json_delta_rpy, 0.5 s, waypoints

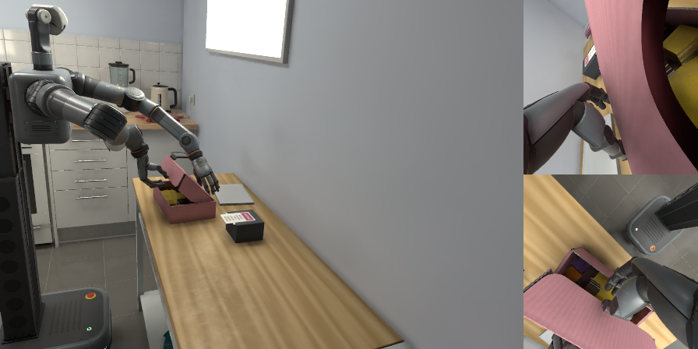R 459 -141 941, 87 10 -48, -48 -6 -88, 16, tips 17 32 123, 25 65 125, 6 64 125, -14 65 121. L 649 -79 868, 28 9 -96, -22 97 2, 86, tips 17 5 124, 28 -98 125, 6 -98 125, -17 -98 121. Base. Camera 253 -1598 1478, 38 87 -32, 92 -37 9

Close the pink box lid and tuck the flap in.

{"right": {"position": {"x": 16.1, "y": 2.4, "z": 30.0}, "rotation": {"roll": -0.7, "pitch": 3.8, "yaw": 0.0}, "grip": 0.23, "thumb": {"thumb_x": 0.2, "thumb_y": -5.9, "thumb_z": 2.2}, "index": {"index_x": -0.1, "index_y": 0.1, "index_z": 0.0}, "middle": {"middle_x": 0.0, "middle_y": -0.7, "middle_z": 0.0}, "ring": {"ring_x": 0.3, "ring_y": -0.7, "ring_z": 0.0}}, "left": {"position": {"x": -0.3, "y": -0.5, "z": -0.4}, "rotation": {"roll": 0.0, "pitch": -0.2, "yaw": -0.1}, "thumb": {"thumb_x": 0.1, "thumb_y": -0.1, "thumb_z": 0.0}, "index": {"index_x": -0.1, "index_y": -0.6, "index_z": -0.1}, "middle": {"middle_x": 0.0, "middle_y": 0.0, "middle_z": 0.1}, "ring": {"ring_x": -0.4, "ring_y": 0.3, "ring_z": -0.1}}, "base": {"forward": -0.2, "left": 0.0, "turn_left": 0.0}}
